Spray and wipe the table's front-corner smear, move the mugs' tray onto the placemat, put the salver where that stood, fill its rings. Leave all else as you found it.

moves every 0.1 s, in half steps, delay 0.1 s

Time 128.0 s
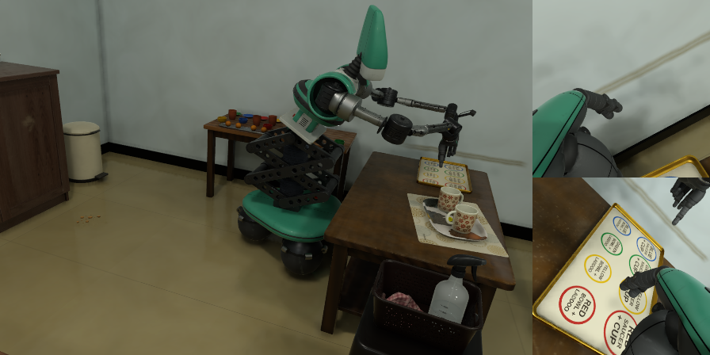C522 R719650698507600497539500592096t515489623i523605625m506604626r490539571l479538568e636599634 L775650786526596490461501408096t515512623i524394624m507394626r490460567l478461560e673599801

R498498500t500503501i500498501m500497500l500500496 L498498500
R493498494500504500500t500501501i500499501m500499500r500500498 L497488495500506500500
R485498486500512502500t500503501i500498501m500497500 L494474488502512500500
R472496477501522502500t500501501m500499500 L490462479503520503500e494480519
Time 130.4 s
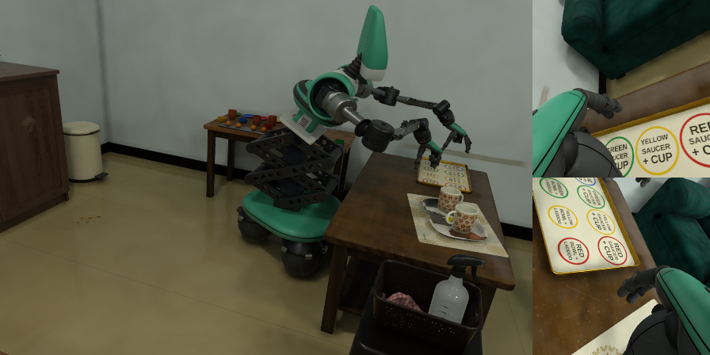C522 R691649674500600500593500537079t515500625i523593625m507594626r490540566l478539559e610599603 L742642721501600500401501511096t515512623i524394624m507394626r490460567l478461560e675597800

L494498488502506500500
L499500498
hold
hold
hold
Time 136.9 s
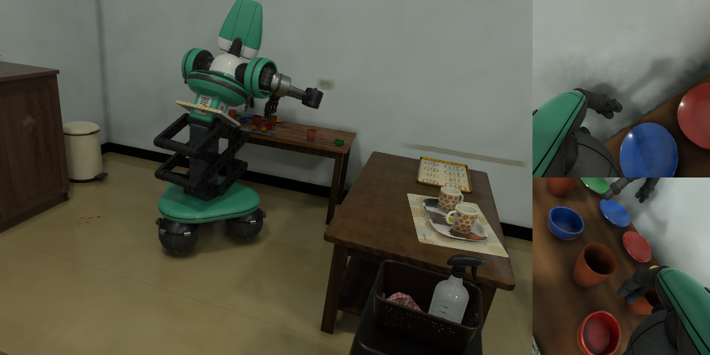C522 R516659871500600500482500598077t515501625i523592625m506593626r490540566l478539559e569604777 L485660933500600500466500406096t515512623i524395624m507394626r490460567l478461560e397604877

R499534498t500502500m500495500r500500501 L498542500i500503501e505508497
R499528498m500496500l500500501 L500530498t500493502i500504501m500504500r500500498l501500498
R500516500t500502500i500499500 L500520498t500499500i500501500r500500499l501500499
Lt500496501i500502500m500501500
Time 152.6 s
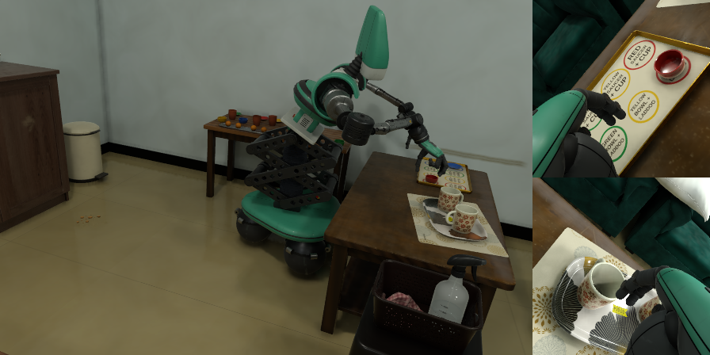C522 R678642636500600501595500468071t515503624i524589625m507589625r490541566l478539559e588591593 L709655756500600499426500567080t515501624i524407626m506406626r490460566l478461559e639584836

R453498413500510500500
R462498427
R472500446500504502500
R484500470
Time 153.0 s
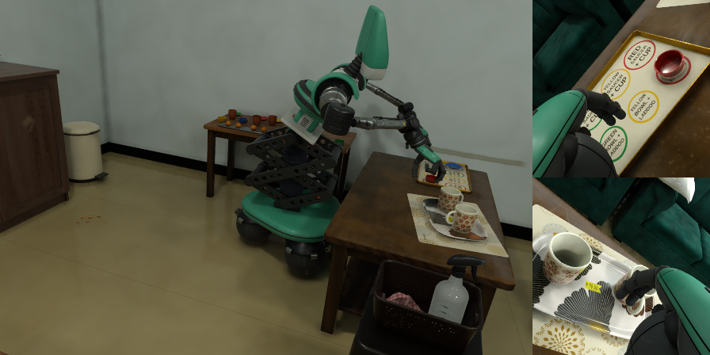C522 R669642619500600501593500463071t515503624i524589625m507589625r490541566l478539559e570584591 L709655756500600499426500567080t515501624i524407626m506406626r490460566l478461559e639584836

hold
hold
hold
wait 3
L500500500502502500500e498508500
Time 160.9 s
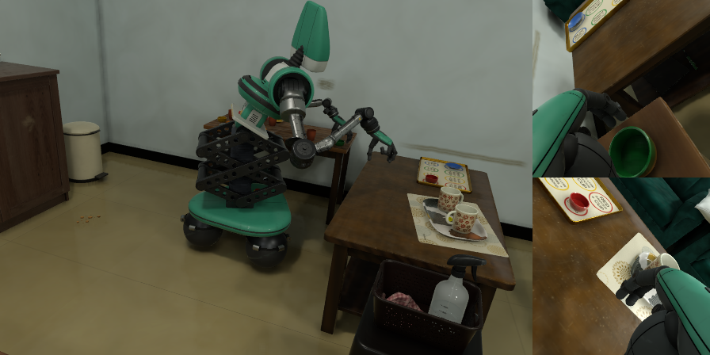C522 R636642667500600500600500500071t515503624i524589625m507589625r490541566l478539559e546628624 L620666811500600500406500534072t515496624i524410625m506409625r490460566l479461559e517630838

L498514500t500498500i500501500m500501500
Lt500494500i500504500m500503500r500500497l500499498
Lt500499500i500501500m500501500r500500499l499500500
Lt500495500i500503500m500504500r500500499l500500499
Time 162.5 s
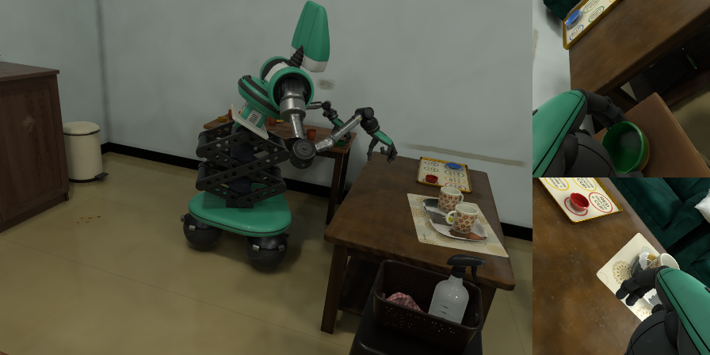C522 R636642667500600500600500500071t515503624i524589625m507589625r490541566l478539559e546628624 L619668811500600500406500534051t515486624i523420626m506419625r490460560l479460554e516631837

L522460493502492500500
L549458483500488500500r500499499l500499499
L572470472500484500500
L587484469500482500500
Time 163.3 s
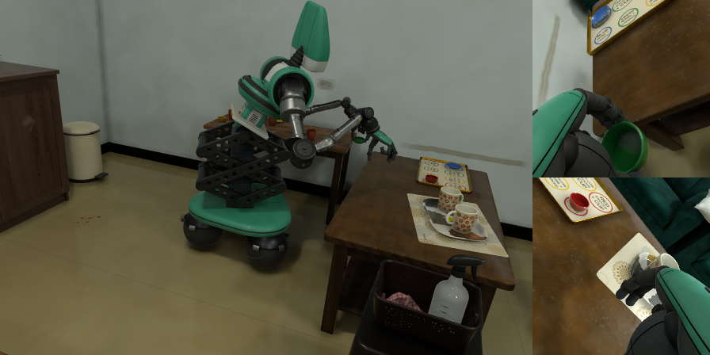C522 R636642667500600500600500500071t515503624i524589625m507589625r490541566l478539559e547628624 L647660801499600500401499515051t515486624i523420626m506419625r490458558l478459553e544635829

L592500468500484498500
L592498466500482498500
L592498466501482496500
L594500468501484496500
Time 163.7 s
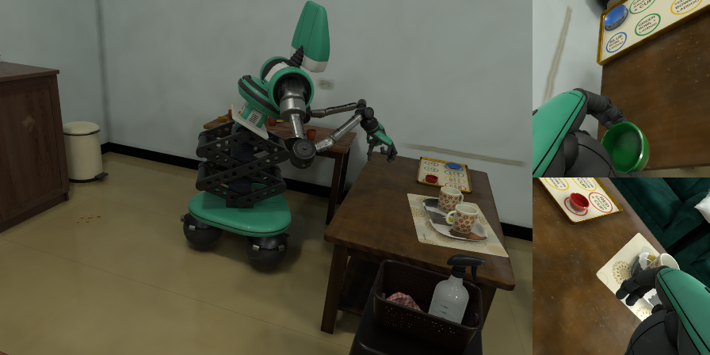C522 R636642667500600500600500500071t515503624i524589625m507589625r490541566l478539559e546628624 L668660793499600500400499502051t515486624i523420626m506419625r490458558l478459553e562632817

L589500469500484498500
L574498472500486498500
L556500480500490498500
L529500490500494498500
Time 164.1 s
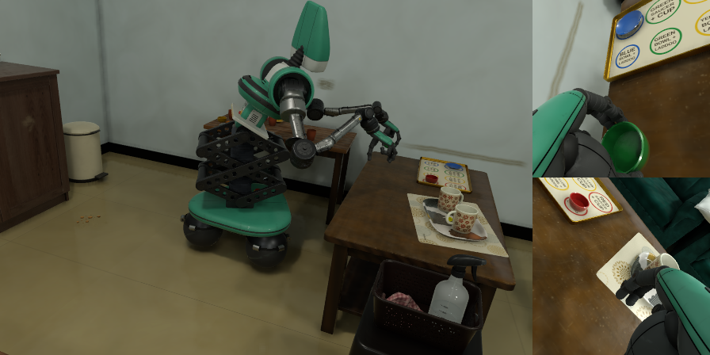C522 R636642667500600500600500500071t515503624i524589625m507589625r490541566l478539559e546628624 L686660787499600500400499491051t515486624i523420626m506419625r490458558l478459553e578623804

hold
L500502500
hold
hold
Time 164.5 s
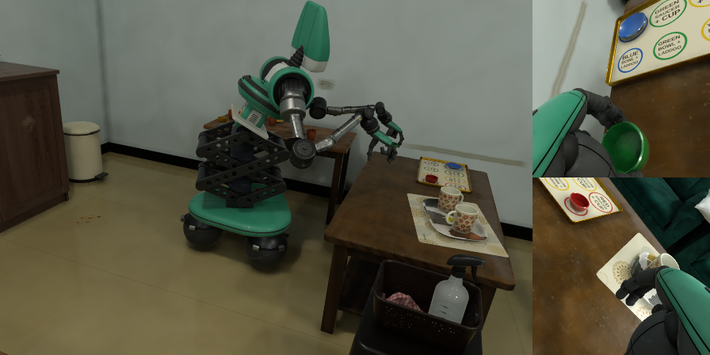C522 R636642667500600500600500500071t515503624i524589625m507589625r490541566l478539559e546628624 L688660786500600500401500489051t515486624i523420626m506419625r490458558l478459553e581620801

hold
B503499499
B508498497
B513497496
B518497494
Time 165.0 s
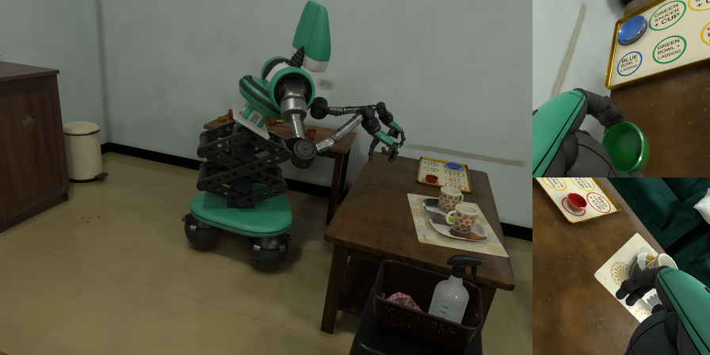C522 R637641666500600500600500500071t515503624i524589625m507589625r490541566l478539559e548628623 L690660785500600500400500490051t515486624i523420626m506419625r490458558l478459553e583620800

B522496493
B526494491
B529493490
B531493489
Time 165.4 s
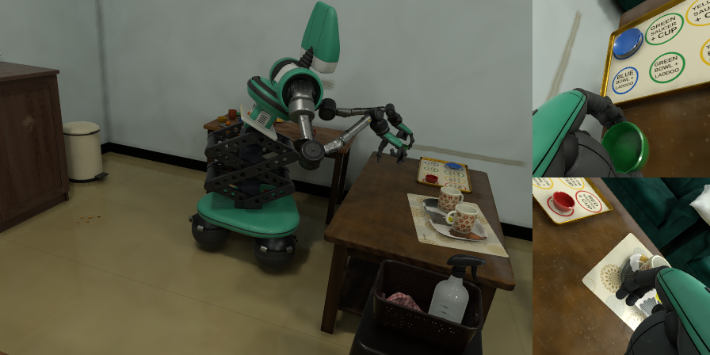C522 R646641661500600500600500497071t515503624i524589625m507589625r490541566l478539559e555628621 L702660779500600500400500492051t515486624i523420626m506419625r490458558l478459553e594620797

B532493489
B533493489
B532493489
B531493489
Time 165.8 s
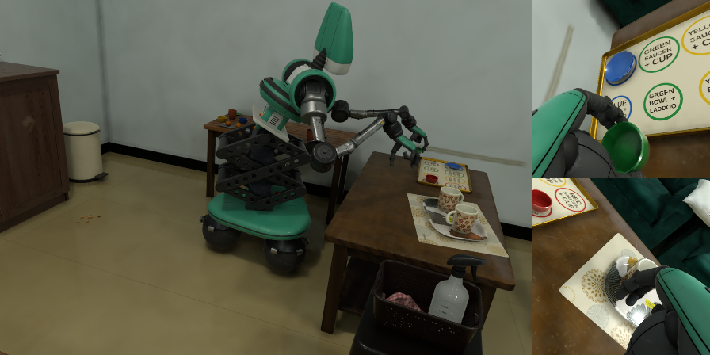C522 R659642654500600500600500494071t515503624i524589625m507589625r490541566l478539559e565628617 L718660770500600500400500496051t515486624i523420626m506419625r490458558l478459553e610620792

B528493490
B525494491
B522495493
B518497494
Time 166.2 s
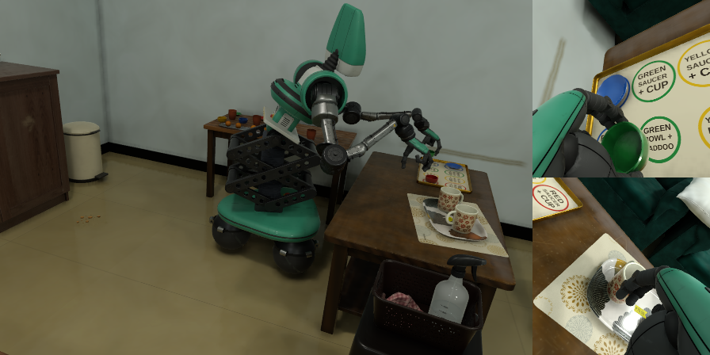C522 R669642647500600500600500491071t515503624i524589625m507589625r490541566l478539559e575628613 L732660761500600500400500499051t515486624i523420626m506419625r490458558l478459553e625620786

B512498496
Li501503500m500504500r499499499 B507498497
hold
hold
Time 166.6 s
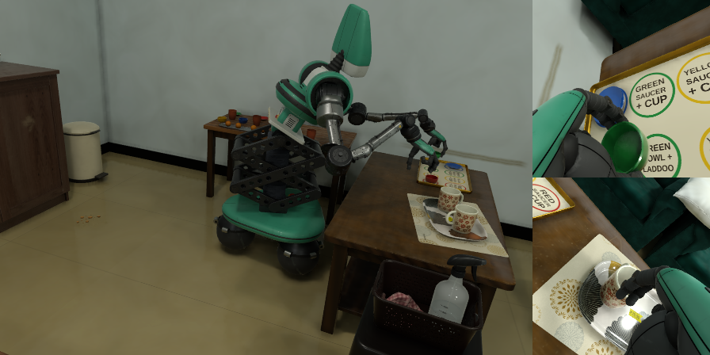C522 R673642645500600500599500490071t515503624i524589625m507589625r490541566l478539559e579628612 L737660758500600500400500500051t515486624i524420626m506419625r490458558l478459553e632620784

hold
hold
hold
hold
hold
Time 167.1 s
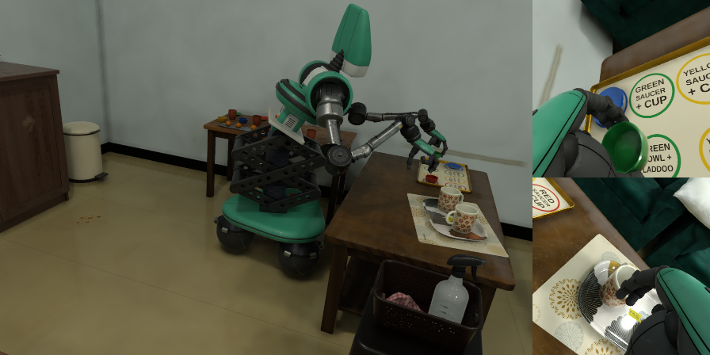C522 R672642645500600500599500490071t515503624i524589625m507589625r490541566l478539559e579628612 L737660758500600500400500500051t515486624i525420626m506419626r490458557l478459553e632620784

L497532497
L495562495
L495566495
L500546498499500498500
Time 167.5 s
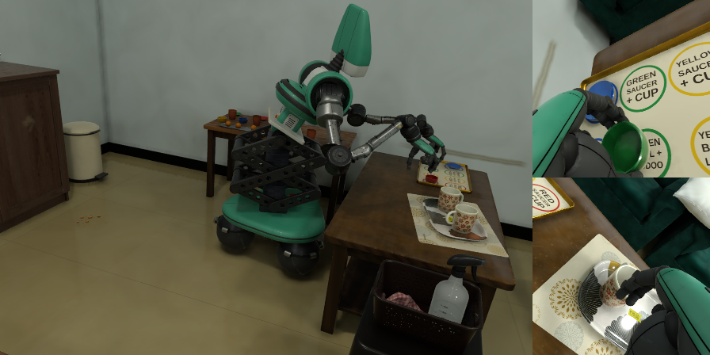C522 R672642645500600500599500490071t515503624i524589625m507589625r490541566l478539559e579628612 L736669757499600500400499500051t515486624i525420626m506419626r490458557l478459553e631622783

L500536500
L500528502t500495499m500503499
L500516500t500498500i500501500m500501500
Lt500501500i500499500m500499500
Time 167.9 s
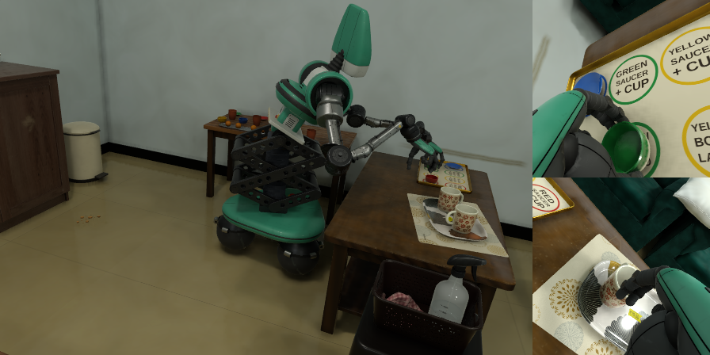C522 R672642645500600500599500490071t515503624i524589625m507589625r490541566l478539559e579628612 L736677757500600500400500500051t515486624i525420626m506419625r490458557l478459553e630623781

Lt500501500i500498500m500498500
Lt500502500i500497500m500498500
Lt500502500m500498500
Lt500503500i500497500m500498500
Lt500508500i500493500m500493500r500501504l500501502
L500498502i499493500l500501504
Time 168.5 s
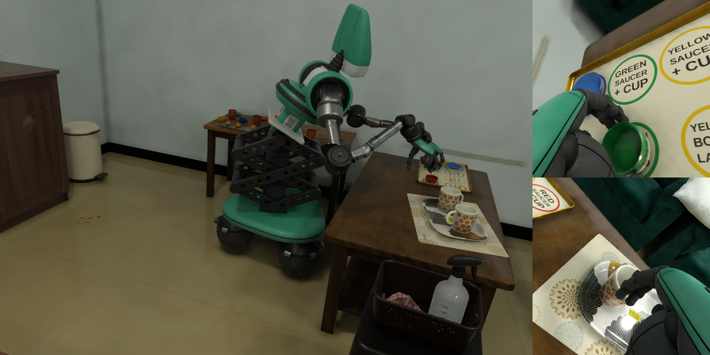C522 R672642645500600500599500490071t515503624i524589625m507589625r490541566l478539559e579628612 L736677757500600500400500500058t515489624i525417626m506416626r490458557l478459553e630623781

hold
L500498500r500500502l500500503
Lr500500502
Lr500500502l501500502
Lr500500502
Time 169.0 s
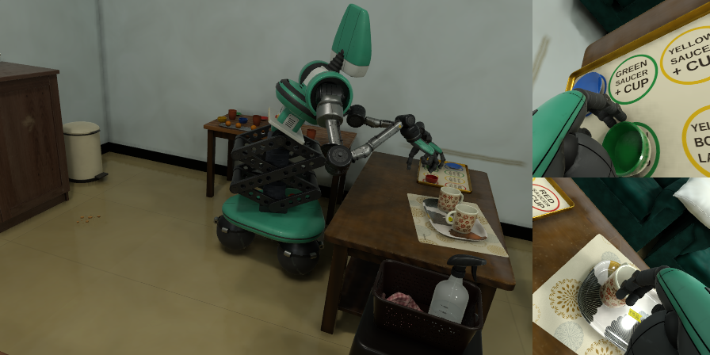C522 R672642645500600500599500490071t515503624i524589625m507589625r490541566l478539559e579628612 L736676757500600500400500500071t515496624i524410626m506410626r490459563l478460557e630623781

Lr500500502
R499500504 L500494500t500501500i500499499m500499499l500500501
R498498524500494500500 L498474501l500501501
R496498551500488500500 L497450505500504500500t500503500i500497500m500497500r500501501
R494498577500482500500 L491426514500512500500t500508500i500492500m500492500
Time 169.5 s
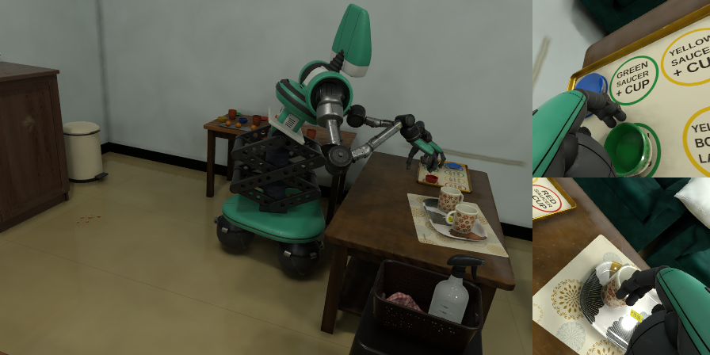C522 R672642647500600500600500491071t515503624i524589625m507589625r490541566l478539559e580629612 L736674757500600500400500500073t515497624i524410625m506409625r490459565l478460559e630623782

R492498595500478500500 L481416528502520500500t500502500i500499500m500499500r500501501
R492498603500478500500 L467436554500524502500t500505500i500496500m500495500
R494498605500476500500 L454464575500524502500t500508499i500492499m500492500
R494498605500476498500 L445486586500524502500t500510499i500489499m500489500
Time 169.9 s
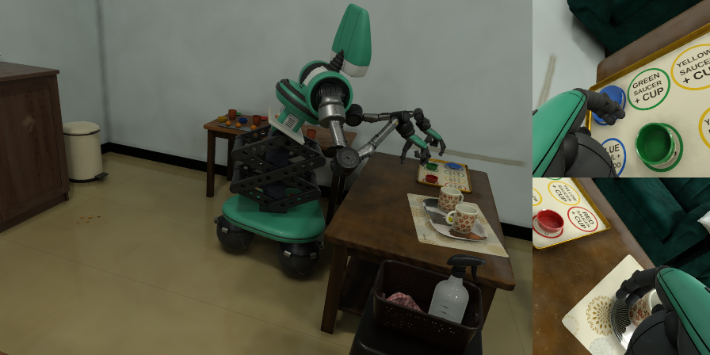C522 R671642666500600500600500506071t515503624i524589625m507589625r490541566l478539559e588631616 L732659764501600500401501513082t515502624i524405625m506405625r490460566l478461559e628624791

R492498605502476499500 L442496589500524502500
R492498605502476500500 L444500592500524502500
R492498603500476500500 L444500592500522502500
R492500603500476500500 L444500592500522502500
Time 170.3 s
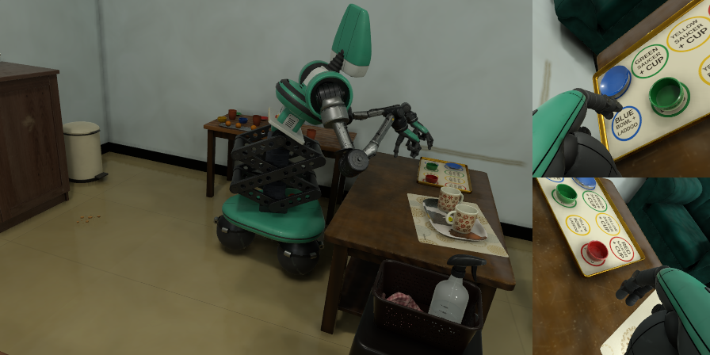C522 R670642689500600500597500524071t515503624i524589625m507589625r490541566l478539559e599635627 L720657783501600500405500530096t515512623i524394624m506394625r490460566l478461559e617628806

R492500603502476500500 L444500590500522502500
R492498605502476500500 L444500590500522500500
R494498605502478499500 L445500588500522500500
R494498603500478498500 L454500573500518502500
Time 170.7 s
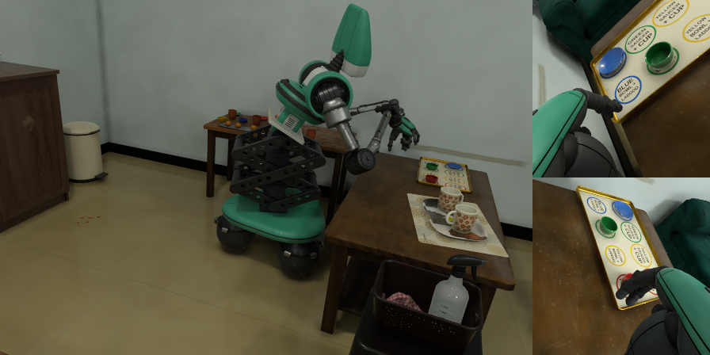C522 R668642712500600500591501542071t515503624i524589625m507589625r490541566l478539559e608637640 L708657803501600500411501546096t515512623i524394624m506394625r490460566l478461559e606627819

R492498603500476500500 L467500554500512502500
R492498603502476500500e541482555 L481500528500508502500
R492498603502476500500e555462537
R492500603502476500500e554458539
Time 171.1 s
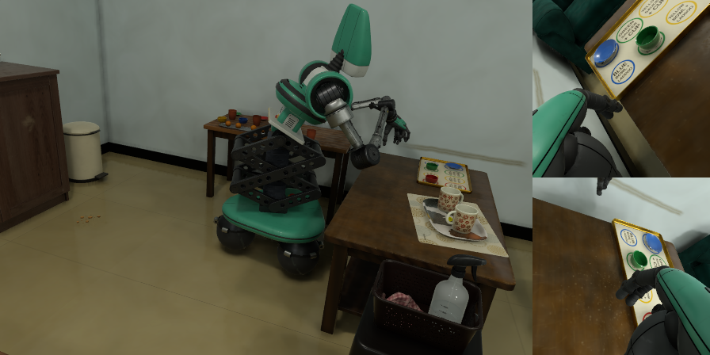C522 R667642735500600499582501557071t515503624i524589625m507589625r490541566l478539559e617635654 L701657815500600500416501555096t515512623i524394624m506394625r490460566l478461559e600625825

R492500603502478499500e538470556
R492498603502478499500
R492498603502476500500i499502500m500501500
R492506603502474500500e527458562
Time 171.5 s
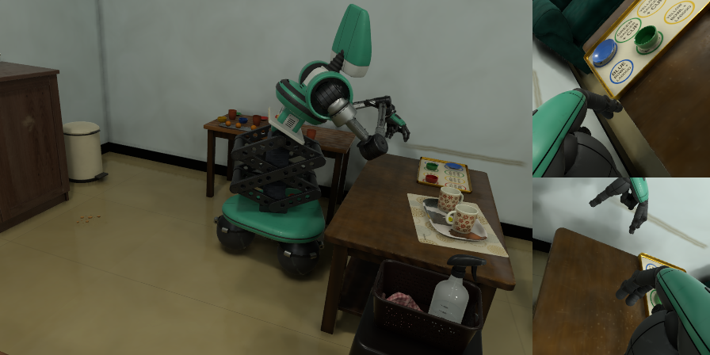C522 R665642758500600499571500571071t515503624i524589625m507589625r490541566l478539559e626628667 L701657815500600500417500555096t515512623i524394624m506394625r490460566l478461559e601625825

R492514597502476500500t500498500i500502500m500502500e537442544
R496528569502482499500t500496500i500503500m500504500e531450524
R499540539502486500500e519468506
R501528515e509486496 L500498500
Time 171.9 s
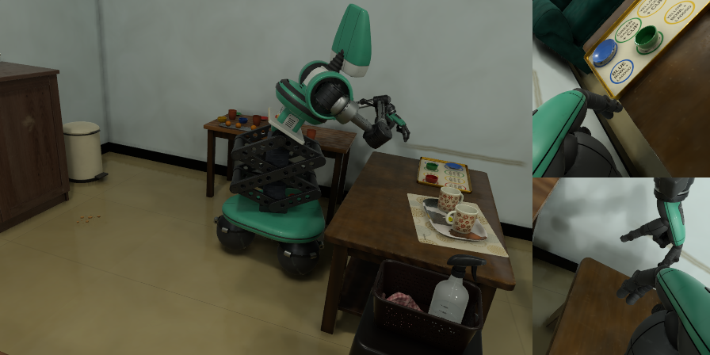C522 R664644777500600499558501581073t515503624i524591625m507591625r490541566l478539559e633617678 L701657815500600500416500555096t515512623i524394624m506394625r490460566l478461559e601625825

Re503496495
hold
R500498498502500499500
hold
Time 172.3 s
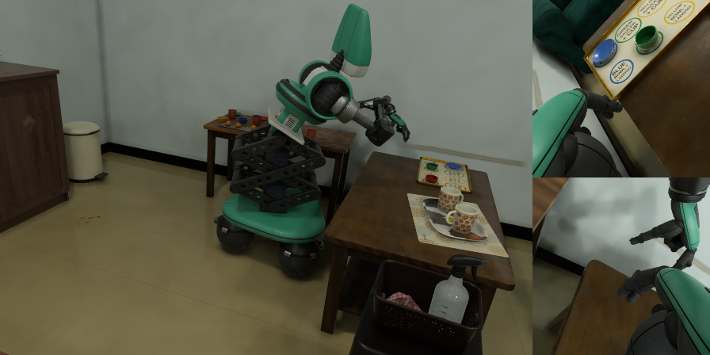C522 R664649780500600499555501584079t515500624i524593625m507594625r490541566l478539559e634615678 L701657815500600500416500555096t515512623i524394624m506394625r490460566l478461559e601625825

hold
R500498500
B498501501
B494504502
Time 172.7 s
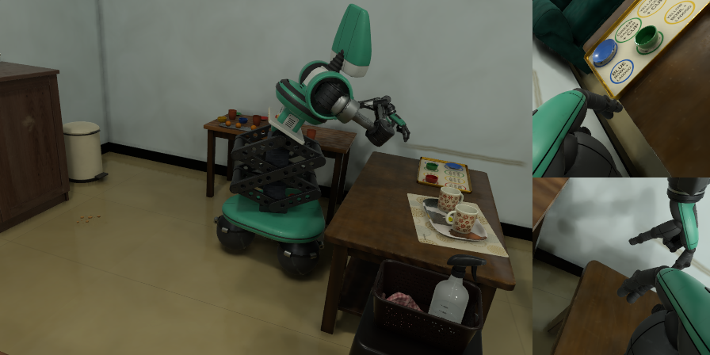C522 R664649780500600500555500584079t515500624i524593625m507594625r490541566l478539559e634616677 L701657815500600500416500555096t515512623i524394624m506394625r490460566l478461559e601625825

B489507504
B484510505
B480512507
B476515508
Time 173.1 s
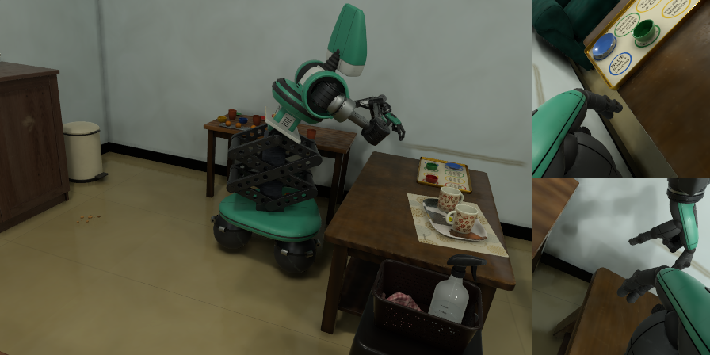C522 R659649784500600500554500584079t515500624i524593625m507594625r490541566l478539559e630616681 L695657819500600500416500554096t515512623i524394624m506394625r490460566l478461559e595625828

B472517510
B468519511
B464521512
B461524513
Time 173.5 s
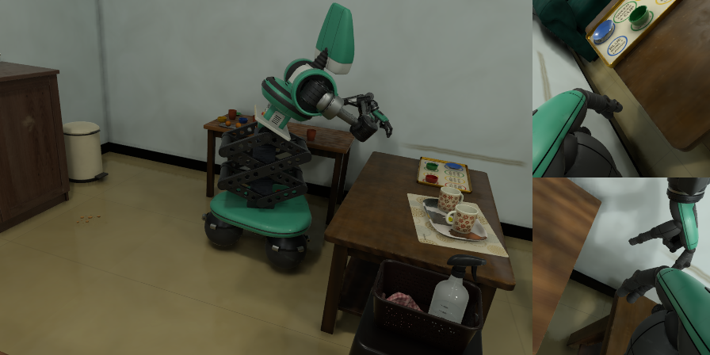C522 R645649795500600500551500586079t515500624i524593625m507594625r490541566l478539559e619616691 L680657831500600500414500552096t515512623i524394624m506394625r490460566l478461559e580625837

B458526515
B455528516
B451529517
B449531517
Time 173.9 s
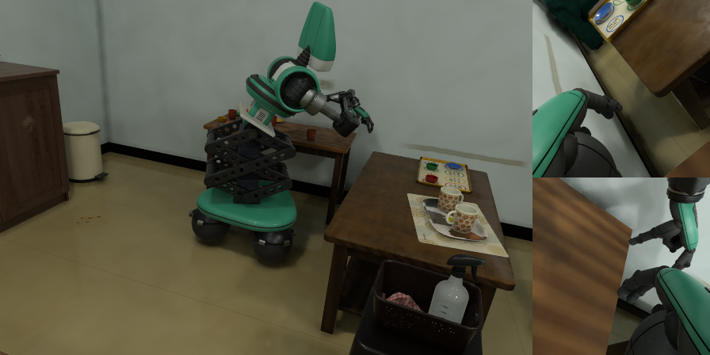C522 R620649813500600500547500588079t515500624i524593625m507594625r490541566l478539559e602616706 L653657851500600500412500547096t515512623i524394624m506394625r490460566l478461559e556625850

B447532518
B445533519
B443534520
B442535520
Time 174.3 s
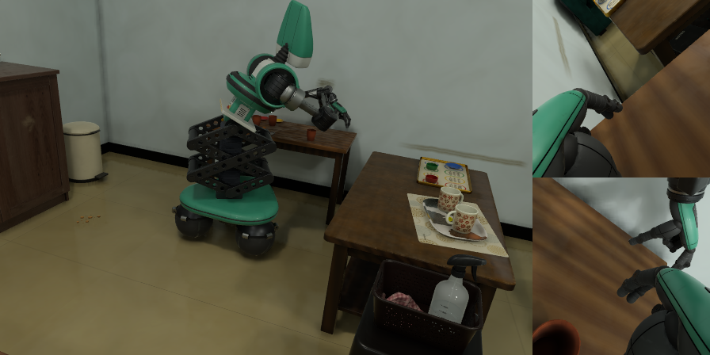C522 R590649832500600500542500591079t515500624i524593625m507594625r490541566l478539559e579616724 L622657872500600500409500542096t515512623i524394624m506394625r490460566l478461559e526625865

B441535520
B441535520
B441535521
B441536521
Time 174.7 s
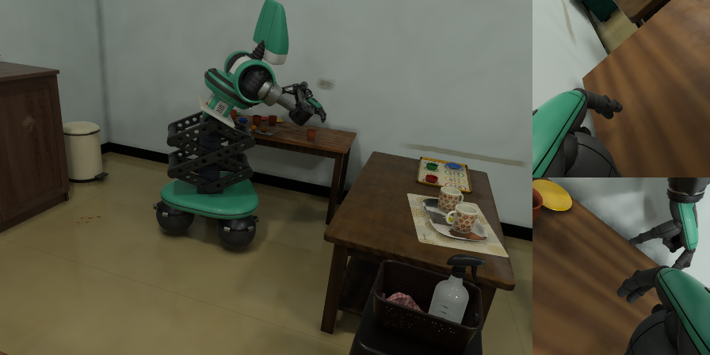C522 R557649850500600500536500593079t515500624i524593625m507594625r490541566l478539559e553616741 L586657892500600500407500536096t515512623i524394624m506394625r490460566l478461559e491625879

B441536520
B442535520
B443534520
B445533519
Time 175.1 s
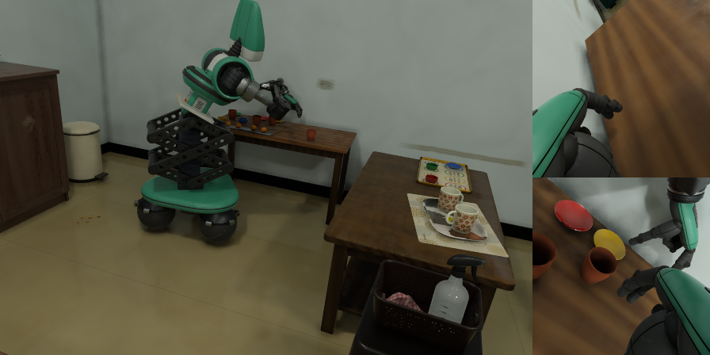C522 R523649867500600500530500595079t515500624i524593625m507594625r490541566l478539559e526616758 L549657910500600500405500530096t515512623i524394624m506394625r490460566l478461559e455625891

B447532518
B449530517
B451529517
B454528516
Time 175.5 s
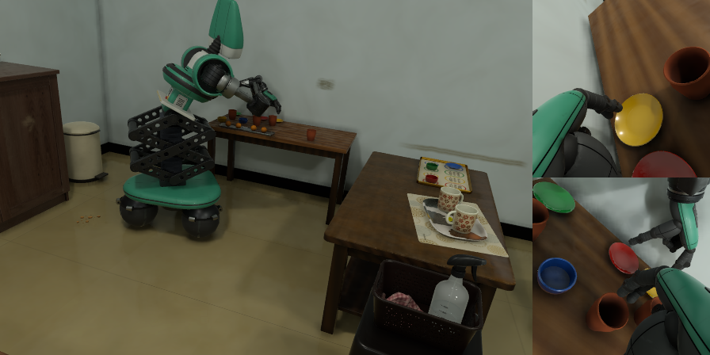C522 R492649879500600500525500597079t515500624i524593625m507594625r490541566l478539559e500616771 L516657924500600500403500525096t515512623i524394624m506394625r490460566l478461559e422625900

B458526515
B461524514
B464522512
B468520511
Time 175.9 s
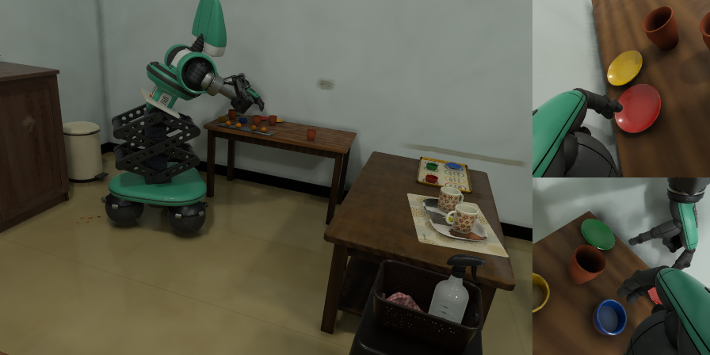C522 R466649888500600500520500598079t515500624i524593625m507594625r490541566l478539559e478616781 L488657934500600500402500521096t515512623i524394624m506394625r490460566l478461559e394625906

B472517510
B476515509
B480512507
B484509505
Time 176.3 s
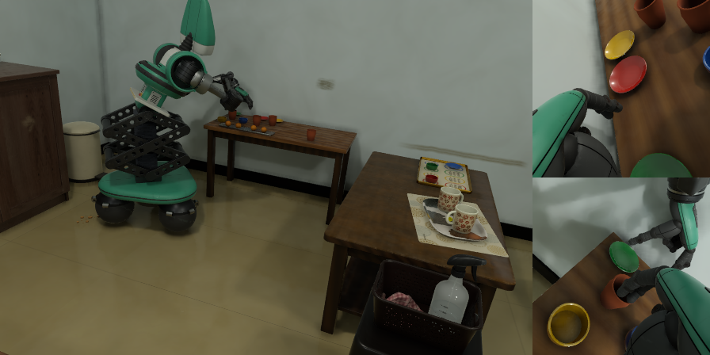C522 R450649894500600500518500598079t515500624i524593625m507594625r490541566l478539559e464616787 L470657940500600500402500518096t515512623i524394624m506394625r490460566l478461559e376625910

B488507504
B493505502
hold
hold
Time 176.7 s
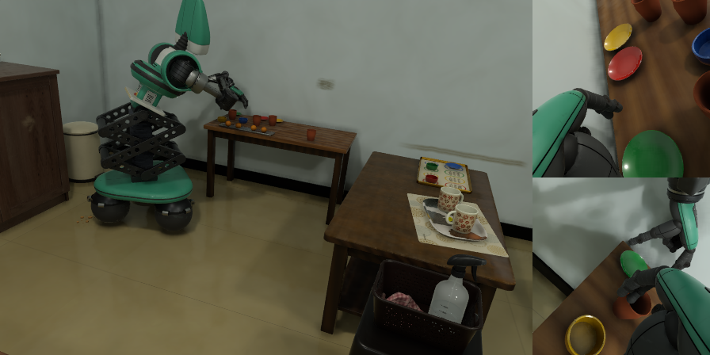C522 R443649895500600500517500599079t515500624i524593625m507594625r490541566l478539559e457616789 L463657942500600500401500517096t515512623i524394624m506394625r490460566l478461559e368625911

hold
hold
hold
hold
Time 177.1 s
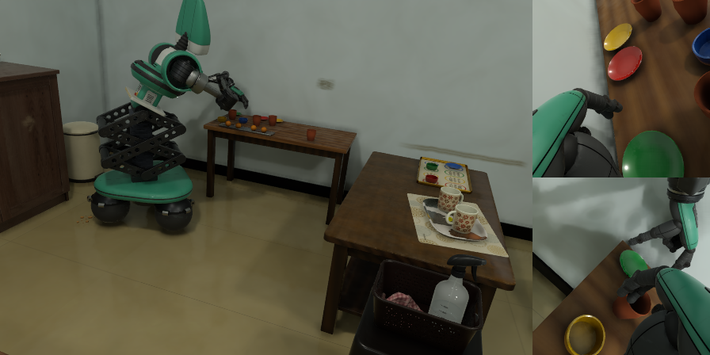C522 R444649895500600500517500599079t515500624i524593625m507594625r490541566l478539559e458616789 L464657942500600500401500517096t515512623i524394624m506394625r490460566l478461559e368625911

R500500500
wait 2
R496504499500492500500
R494510501500486500500e509490496
R494518501500480500500e515480495
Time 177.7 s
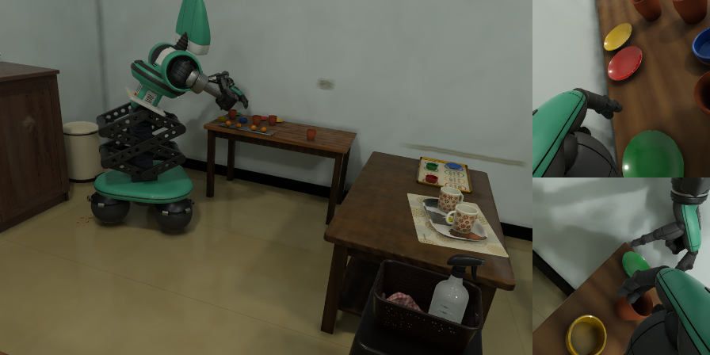C522 R443650895500600500513500599079t515500624i524593625m507594625r490541566l478539559e457616789 L464657942500600500401500517096t515512623i524394624m506394625r490460566l478461559e368625911

R492526500500476500500t500502500i500498500m500498500e517478496 L498502500
R494552499500484500500t500506501i500497501e515478497 L486524499
R498572500t500503500i500497500e513482499 L476544496t500499500i500502500m500502500
R500562500t500502500e504494501 L480546497t500496502i500502501m500503501r500500499
